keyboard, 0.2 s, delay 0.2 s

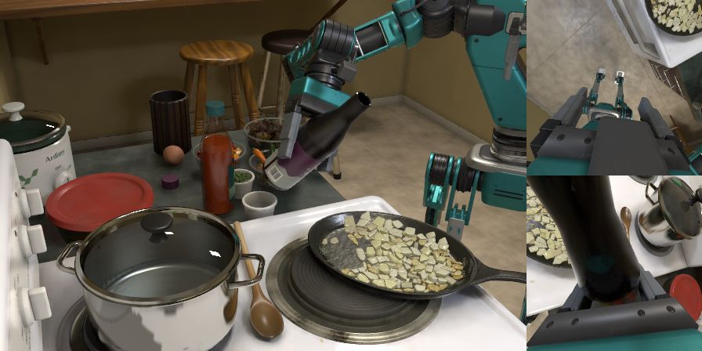R 70 408 826, -24 78 -57, -84 -46 -28, 69. L 452 281 872, 0 100 0, -91 0 40, 94. Camera 544, 0 47 88, 100 0 0

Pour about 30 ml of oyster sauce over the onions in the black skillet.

R> a1 f8 s18 i5 q1 j6 x10
